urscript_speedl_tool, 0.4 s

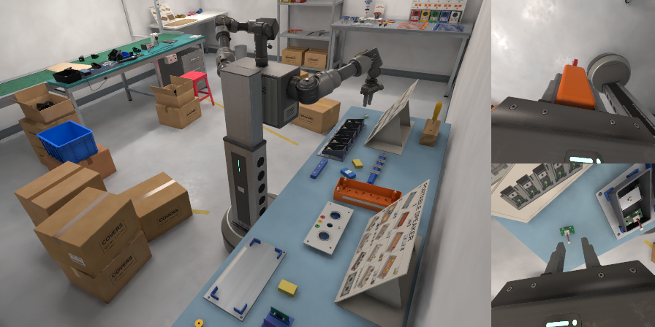R 703 829 1763, -1 100 0, -82 0 -57, 32. L 66 688 2117, 0 100 0, 39 0 -92, 42. Base. Camera 931, -3 57 82, 100 6 0

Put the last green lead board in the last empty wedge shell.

speedl(in_tool([-0.003, -0.023, 0.104, 0.00, -0.01, 0.02]), a=5) # right
rq_move(181) # right
speedl(in_tool([0.000, 0.000, 0.000, 0.00, 0.00, 0.00]), a=5) # left
rq_move(181) # left
set_base([0.000, 0.000, 0.000])
